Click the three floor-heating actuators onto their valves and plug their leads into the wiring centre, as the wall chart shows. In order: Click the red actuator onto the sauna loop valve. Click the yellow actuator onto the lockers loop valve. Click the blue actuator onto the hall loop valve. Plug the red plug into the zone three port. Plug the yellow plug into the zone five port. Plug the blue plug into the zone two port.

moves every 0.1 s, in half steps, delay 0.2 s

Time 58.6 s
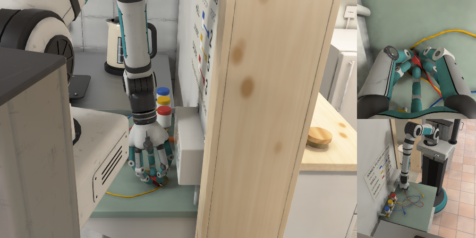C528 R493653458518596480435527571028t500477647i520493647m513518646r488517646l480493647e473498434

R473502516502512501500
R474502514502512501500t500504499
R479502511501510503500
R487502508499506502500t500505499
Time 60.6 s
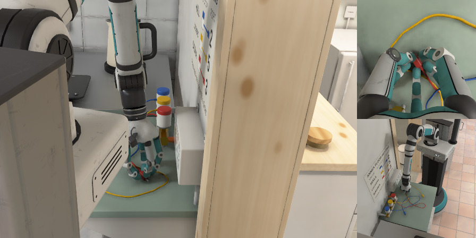C528 R487654461516596478444527579023t500484644i520493647m513518646r487517646l480493647e470499435

Rt500493503
hold
Rt500496502
hold
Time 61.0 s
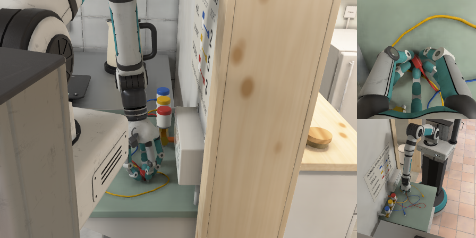C528 R487654461516596479444526579028t500476647i520493647m513517646r488517646l480493647e470499435

Rm499500501
Rt500503499
Rr499501501
Rt500503498
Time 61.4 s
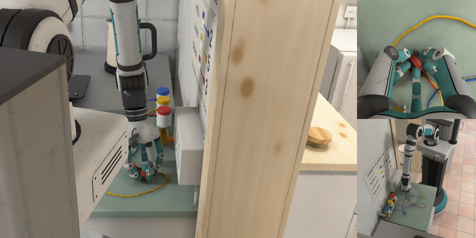C528 R487654461515597479444526579028t500475648i520493647m512516646r488517646l480493647e470499435

Rt500503498m500502501
R501502496
R501496496m501502501r499501501
R501490498t500502499
R497488501
R494490506t500500501
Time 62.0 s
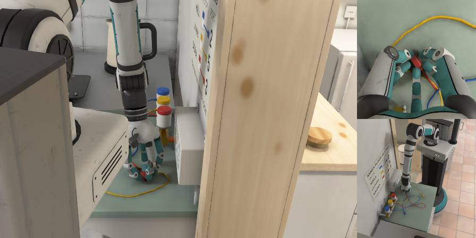C528 R487653460515596479444526579027t500479646i520493647m512518647r487518647l480493647e470499434

R494496506t500499501m500499500
R496498505r500499500
hold
hold
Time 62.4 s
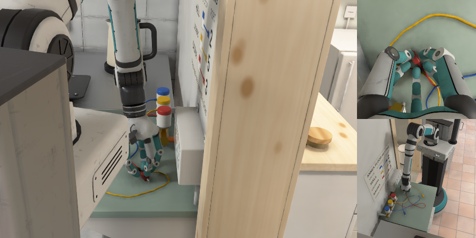C528 R486652462516596478444527578028t500479647i520493647m513518647r487518647l480493647e469498435

hold
R503500499500502500500
R504502501500504500500
R504506499
R503508497
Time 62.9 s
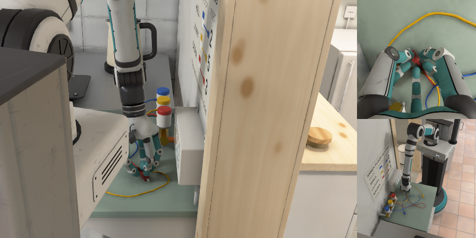C528 R486652462516596478445527579027t500478647i520493647m513517647r487517647l480493647e469499435

R502506494
R503506492
R505506491
R506506489
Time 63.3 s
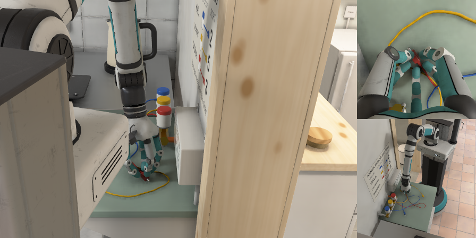C528 R486653462516596478445527579026t500479646i520493647m513517647r487517647l480493647e469499435

Rt500498501
hold
hold
hold
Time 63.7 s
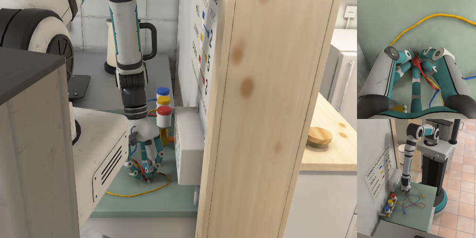C528 R487653461516596478446527579027t500478646i520493647m513517647r487517647l480493647e470499435

R501504496
hold
Rt500500501
hold
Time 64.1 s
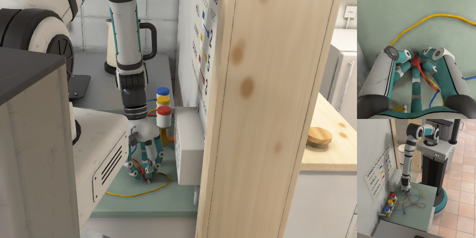C528 R487653461516596478446527579027t500478646i520493647m513517647r487517647l480493647e470500435

hold
hold
hold
hold
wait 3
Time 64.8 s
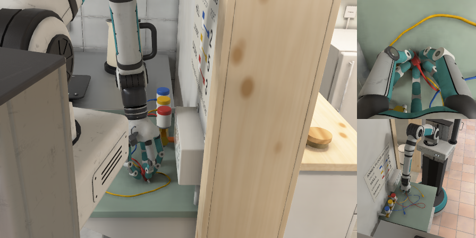C528 R487653461516596478446527579027t500478647i520493647m513517647r487517647l480493647e470499435

R502506494
R505506493
R505506493
R503504492
Rt500499500i496501500m497497500r503497500l504501500
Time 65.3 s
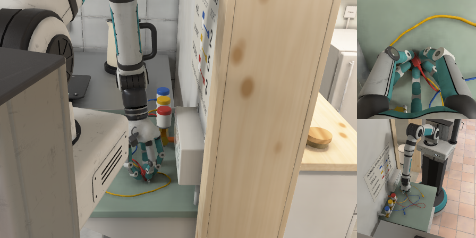C528 R487653461516596478446527579026t500479647i520493647m512517647r487517647l480493647e470499435

Rt500499500i495502500m497495500r504496500l505502500
Ri494502500m496495500r504496500l505502500
Ri494502499m500500499r504495499l506502499
Ri494502499r500500499l506502499
